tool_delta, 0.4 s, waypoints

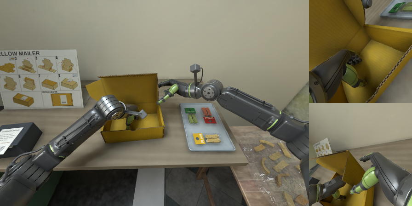R 13 349 464, -88 46 -11, -11 2 99, 96, tips 15 -12 123, 23 101 126, 6 106 125, -10 40 71, -21 38 62. L -99 478 405, 1 100 1, -25 1 -97, 62, tips 9 -6 124, 21 -82 125, 4 -83 125, -13 -84 122, -27 -87 109. Base. Head -3 41. Camera 1354, 0 66 76, 100 0 0

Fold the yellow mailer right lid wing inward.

R496496495500500500488t500510502i500492500m500490500r500501495l500501498 L500501513500500500485t506495501i500499500m500500501r500500500l499501500 B500500500 E501499
